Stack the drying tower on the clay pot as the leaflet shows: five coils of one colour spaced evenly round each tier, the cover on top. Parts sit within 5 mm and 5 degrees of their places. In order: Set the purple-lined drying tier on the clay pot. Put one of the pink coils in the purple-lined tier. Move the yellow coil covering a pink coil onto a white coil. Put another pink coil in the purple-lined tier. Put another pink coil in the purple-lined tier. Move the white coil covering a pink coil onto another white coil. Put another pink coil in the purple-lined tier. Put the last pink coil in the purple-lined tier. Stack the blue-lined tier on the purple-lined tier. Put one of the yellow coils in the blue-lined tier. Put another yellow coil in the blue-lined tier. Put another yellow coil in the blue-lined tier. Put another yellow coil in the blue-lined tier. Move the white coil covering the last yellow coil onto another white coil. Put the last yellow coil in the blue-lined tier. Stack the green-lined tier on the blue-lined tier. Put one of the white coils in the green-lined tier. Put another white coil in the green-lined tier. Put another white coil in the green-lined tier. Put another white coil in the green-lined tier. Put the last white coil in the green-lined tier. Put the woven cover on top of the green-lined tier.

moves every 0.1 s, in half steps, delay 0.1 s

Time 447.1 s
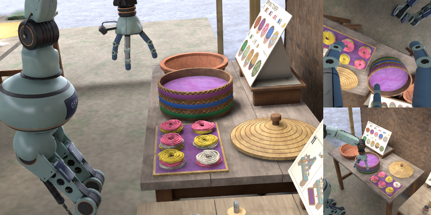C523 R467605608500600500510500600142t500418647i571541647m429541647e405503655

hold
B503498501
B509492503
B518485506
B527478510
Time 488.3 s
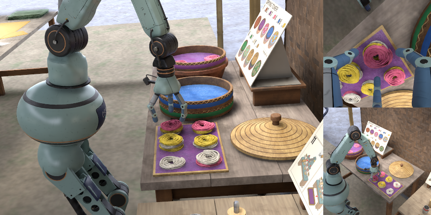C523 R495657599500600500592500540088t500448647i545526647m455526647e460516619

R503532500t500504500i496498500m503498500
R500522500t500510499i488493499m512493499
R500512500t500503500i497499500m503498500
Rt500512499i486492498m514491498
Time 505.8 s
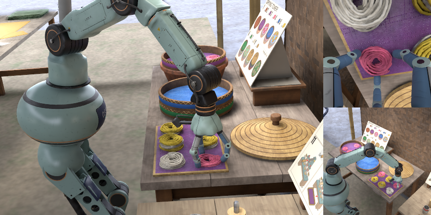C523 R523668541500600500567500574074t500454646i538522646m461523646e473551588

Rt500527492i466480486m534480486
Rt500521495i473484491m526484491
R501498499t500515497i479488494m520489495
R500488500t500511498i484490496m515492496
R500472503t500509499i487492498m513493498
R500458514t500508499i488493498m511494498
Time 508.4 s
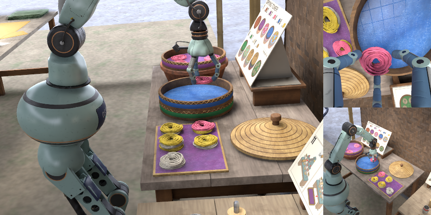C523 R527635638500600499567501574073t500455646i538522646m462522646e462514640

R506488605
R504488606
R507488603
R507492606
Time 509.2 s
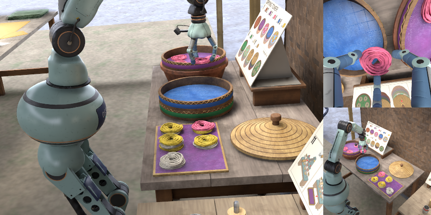C523 R529631684500600499567501574073t500455646i538522646m462522646e463517658

R506504602
R504506586
R504506572
R504506552
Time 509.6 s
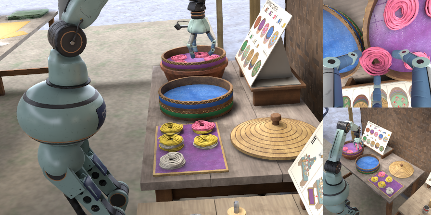C523 R530631706500600499567501574073t500455646i538522646m462522646e466523668

R503506534
R501502516
hold
R500498500501500499500
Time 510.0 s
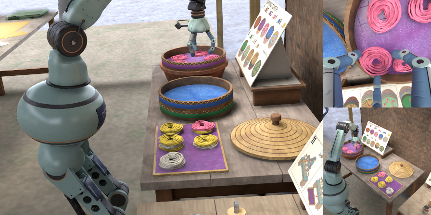C523 R530632714500600499567501574073t500455646i538522646m462522646e467526673

R500500500
hold
hold
hold
R500522500
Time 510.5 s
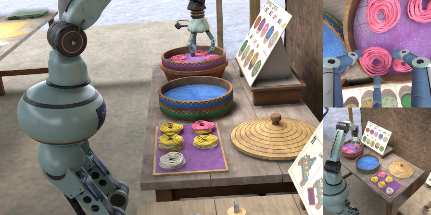C523 R530632714500600500567500574073t500455646i538522646m462522646e467526673

R500546500
R500554500
R500548500
R500532500
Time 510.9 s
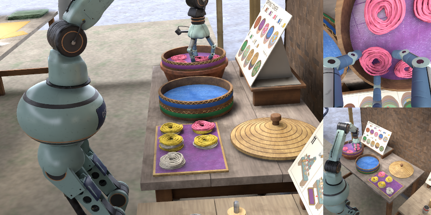C523 R530640714500600500567500574073t500455646i538522646m462522646e470529674

R500518500t500509499i489493498m511494498
R500506500t500503500i496498500m504498500
R500502500t500499500i501501500m499501500
Rt500497500i502502500m497501500
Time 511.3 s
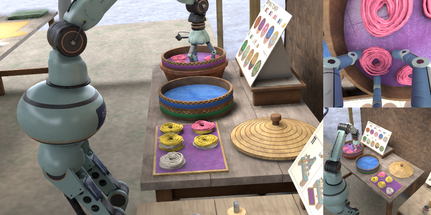C523 R530645714500600500567500574074t500454647i539522647m462522647e471531675

Rt500496500i503502500m497502500
hold
Rt500499500i502501500
Ri502501500
R500498500
R500484500
R500468500m499500500
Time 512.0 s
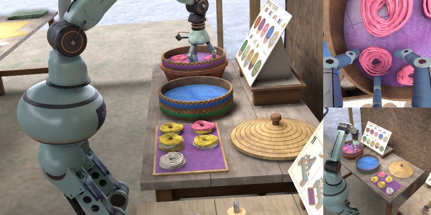C523 R530645714500600500567500574082t500450647i543524647m458525647e471531675

R500454497
R499446493500498500500t500497500i503502500m497502500
R496452473500494500500
R494466449499490501500t500498500i502501500
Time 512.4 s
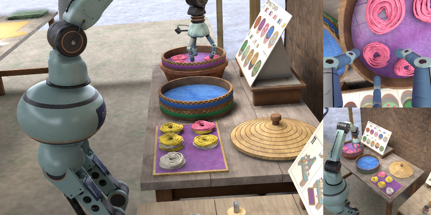C523 R530636714501600500567499574084t500450647i543525647m457525647e468527673

R492476421499488501500
R490482402500486500500m499500500
R489486393500488500500
R487490391499488501500
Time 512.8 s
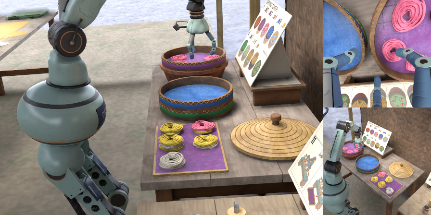C523 R529630698501600500560499580088t500448647i545526647m455526647e463519664

R487496391499488501500
R489500393499488501500
R490502391499486501500
R490502391497486500500
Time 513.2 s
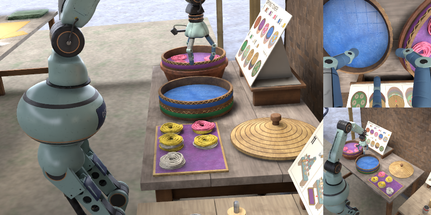C523 R526628674500600501552499585088t500448647i545526647m455526647e459513653

R487506388497488500500
R490506391500488500500
R490510391500488500500
R490514391497488500500
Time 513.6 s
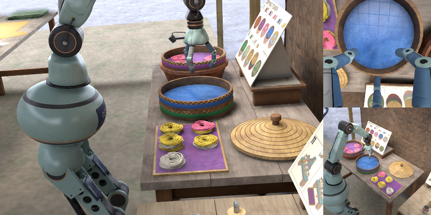C523 R524629649500600501543499590088t500448647i545526647m455526647e457511643

R492518393497488500500
R490522391499488501500
R492532393497488500500
R494542398499488499500
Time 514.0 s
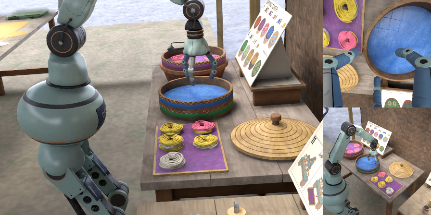C523 R522633626500600501535499594088t500448647i545526647m455526647e458512634

R497554409500490500500
R501566419497490500500
R504570439497492500500
R504566459
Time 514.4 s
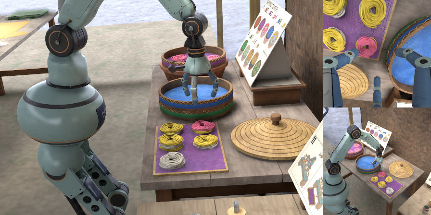C523 R522645605500600501527499596088t500448647i545526647m455526647e465518624

R504552476499498499500
R503536486
R500518494
R500504500
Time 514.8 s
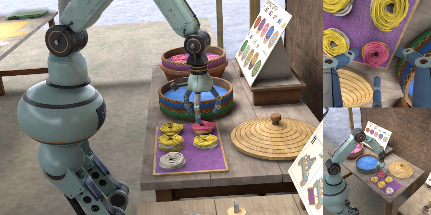C523 R522656598500600500524500597088t500448647i545526647m455526647e471526619

hold
hold
R504516499
R507532499
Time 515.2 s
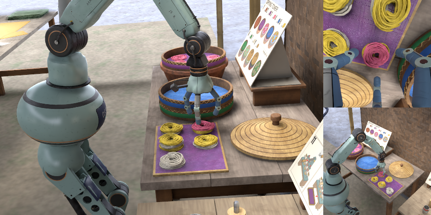C523 R522657598500600500524500597088t500448647i545526647m455526647e472526619

R504538499
R500534500t500504500i496498500m504498500
R500524500t500510499i488493499m512493499
R500514500t500503500i497498500m503498500
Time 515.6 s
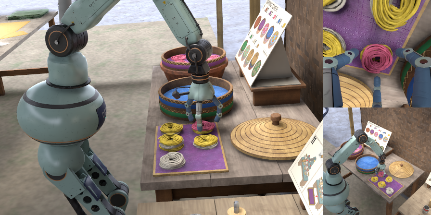C523 R523664598500600500524500597087t500449647i545526647m455526647e476531618

Rt500512498i486492497m514492497
Rt500499500i501501500m498501500
Rt500505500i493496500m507496500
Rt500518496i477487494m523487494
Rt500531491i463478485m537478485
Rt500532490i461478483m539477483
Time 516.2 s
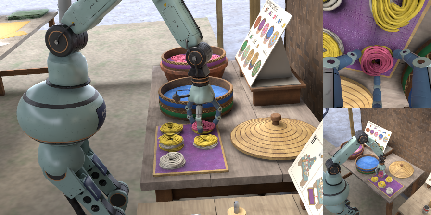C523 R523666598500600500524500597075t500454646i539522646m461523646e476532618

Rt500527493i466481487m533480487
Rt500521495i472484491m527485491
R500498500t500516497i479488494m521489494
R500486500t500511498i484490496m516492496
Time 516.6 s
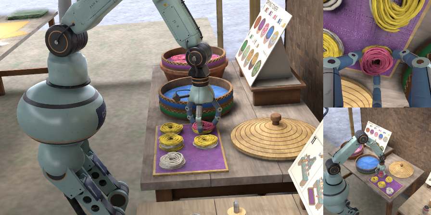C523 R523666598500600500524500597071t500456646i538522646m463521646e476532618

R500468500t500509499i487492497m513494497
R500446506t500508499i489493498m511495498
R500428511t500508499
R503414528500502500500t500510499i486493498m513494498
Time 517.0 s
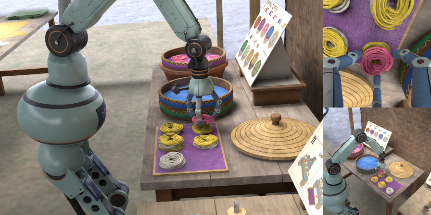C523 R523657599501600500525500597073t500455646i539522646m462522646e473528619

R506410545t500511498i484492497m514492497
R506420565t500512498i483491496m515492497
R506434579500502503500
R507448592t500511498
